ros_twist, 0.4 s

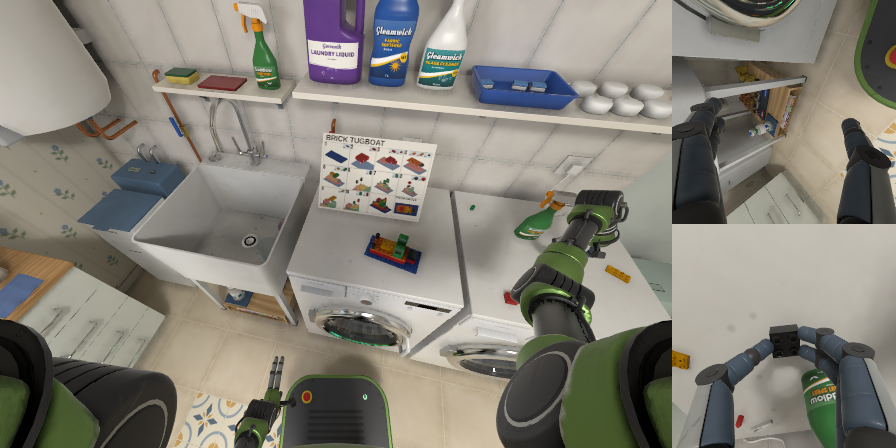R 508 -759 921, 0 0 -100, 35 94 0, 25, tips 0 -20 144, 12 23 146, -12 23 146. L 202 219 512, 72 0 -69, -69 0 -72, 126, tips 0 75 145, 12 -74 147, -12 -74 147. Base. Head 0 52. Camera 108 -2 1595, 62 0 -78, 0 -100 0

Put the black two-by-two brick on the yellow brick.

right_twist: {linear: {x: 0.017, y: 0.145, z: 0.028}, angular: {x: 0.00, y: 0.00, z: 0.16}}
right_gripper: {position: 0.011}
right_thumb: {thumb_x: 0.000, thumb_y: -0.003, thumb_z: 0.003}
right_index: {index_x: 0.000, index_y: -0.004, index_z: -0.003}
right_middle: {middle_x: 0.000, middle_y: -0.004, middle_z: -0.003}
left_twist: {linear: {x: 0.000, y: 0.000, z: 0.000}, angular: {x: 0.00, y: 0.00, z: 0.00}}
left_gripper: {position: 0.126}
left_thumb: {thumb_x: 0.000, thumb_y: 0.000, thumb_z: 0.000}
left_index: {index_x: 0.000, index_y: 0.000, index_z: 0.000}
left_middle: {middle_x: 0.000, middle_y: 0.000, middle_z: 0.000}
cmd_vel: {linear: {x: 0.000, y: 0.000}, angular: {z: 0.000}}
head: {pan: 0.00, tilt: 0.00}
